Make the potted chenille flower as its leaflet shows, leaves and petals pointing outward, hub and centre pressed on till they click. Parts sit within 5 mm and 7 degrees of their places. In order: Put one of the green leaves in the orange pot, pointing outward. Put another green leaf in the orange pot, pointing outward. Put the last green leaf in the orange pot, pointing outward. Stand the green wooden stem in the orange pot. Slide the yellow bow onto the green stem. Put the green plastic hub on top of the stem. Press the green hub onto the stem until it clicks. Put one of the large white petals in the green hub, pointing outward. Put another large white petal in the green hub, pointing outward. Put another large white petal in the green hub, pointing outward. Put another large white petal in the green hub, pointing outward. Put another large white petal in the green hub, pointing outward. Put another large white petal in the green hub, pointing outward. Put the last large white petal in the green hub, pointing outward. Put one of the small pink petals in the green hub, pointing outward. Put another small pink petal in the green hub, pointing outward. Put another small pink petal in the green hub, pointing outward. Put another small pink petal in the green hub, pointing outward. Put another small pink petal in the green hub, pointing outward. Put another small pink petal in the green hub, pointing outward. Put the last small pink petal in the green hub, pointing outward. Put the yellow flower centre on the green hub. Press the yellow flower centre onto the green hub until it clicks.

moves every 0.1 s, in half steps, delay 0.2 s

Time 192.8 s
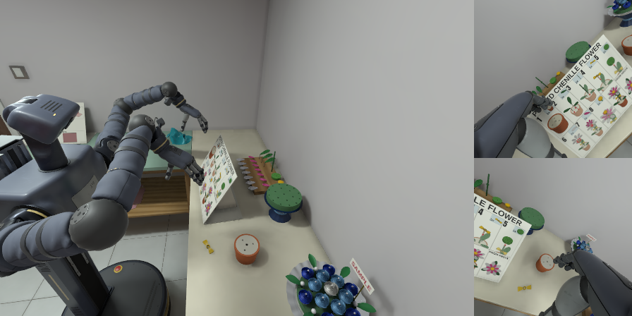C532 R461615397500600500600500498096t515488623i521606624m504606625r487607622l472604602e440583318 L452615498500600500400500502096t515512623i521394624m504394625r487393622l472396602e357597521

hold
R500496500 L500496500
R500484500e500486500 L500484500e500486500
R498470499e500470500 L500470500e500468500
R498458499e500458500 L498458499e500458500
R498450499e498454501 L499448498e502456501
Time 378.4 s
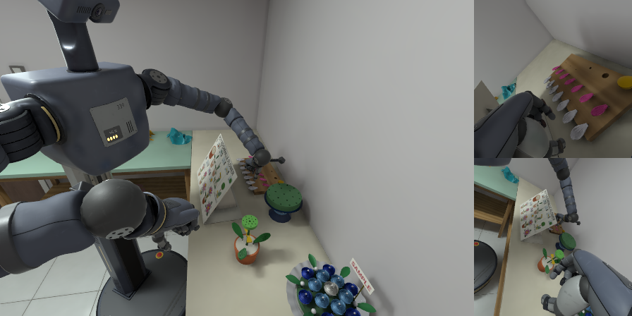C532 R472599324500600501539500592017t515524624i516569625m506543574r490540566l479539560e393554267 L533668475492599506514507401021t515479625i515428625m506457574r490460566l478460559e489583495

L498520504
hold
hold
L500502500
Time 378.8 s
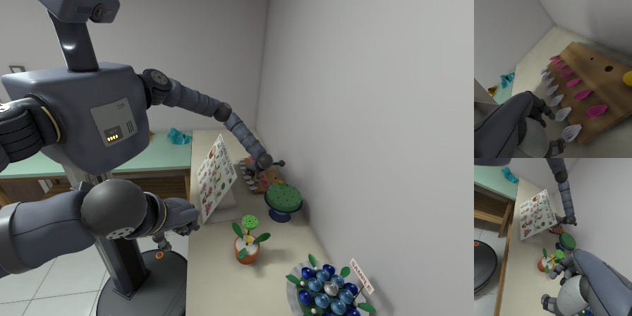C532 R472599324500600501539500592017t515524624i516569625m506543574r490540566l479539560e393554267 L533676477491600501521503402021t515479625i515428625m506457574r490460566l478460559e489588493

L498522500502500500500
L496542498
L496550496502500500500
L498546498502500500500
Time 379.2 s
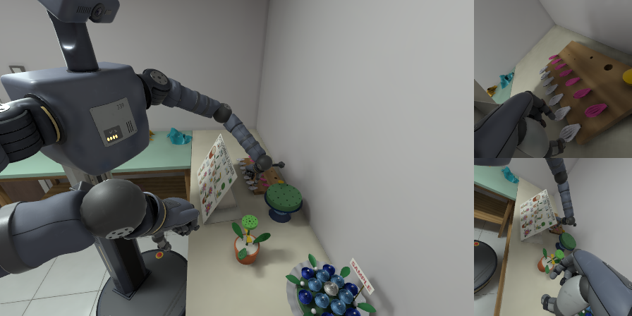C532 R471599324500600500539500592017t515524624i516569625m506543574r490540566l479539560e393554267 L533680477491600502521504402021t515479625i515428625m506457574r490460566l478460559e489589492

L496538500
L496526500
L498512500
hold
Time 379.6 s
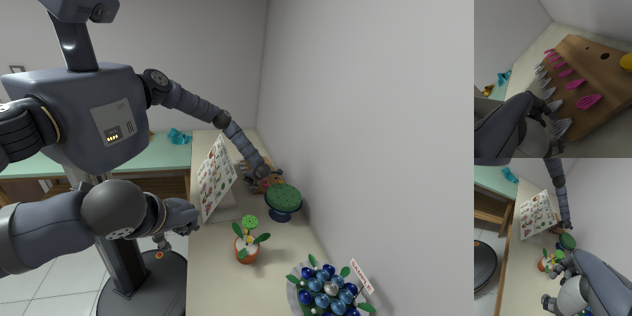C532 R472599324500600501539500592017t515524624i516569625m506543574r490540566l479539560e393554267 L532689477490599503521505402021t515479625i515428625m506457574r490460566l478460559e488595486

L500500502
hold
Lt500495500i500503500
Lt500494500i500504500
Lt500494500i500504500
Lt500495500i500504500
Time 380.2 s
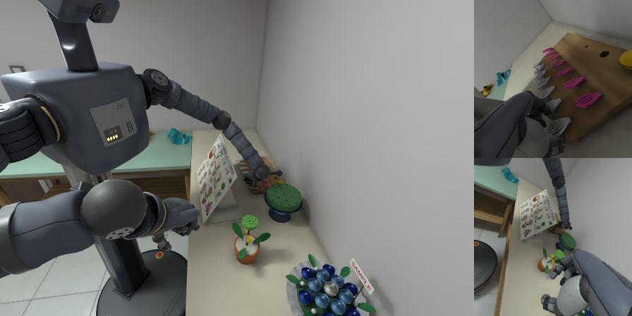C532 R472599324500600501539500592017t515524624i516569625m506543574r490540566l479539560e393554267 L532690477491600503521505402021t515478625i515428625m506457574r490460566l478460559e488596485

Lt500499500i499500500
Lt500498499i500503499m500500499r500500499l500500499
Lm500500498r500500498l501500498
Lt500496499i500504499m500500497r500500497
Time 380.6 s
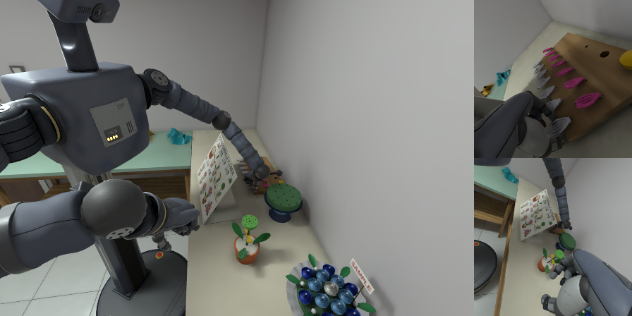C532 R472599324500600501539500592017t515524624i516569625m506543574r490540566l479539560e393554267 L532690477491600503521505402014t515473625i515431626m506457574r490460566l478460559e488596485

Li500503500
Lm500500498l500500499
hold
L500498500
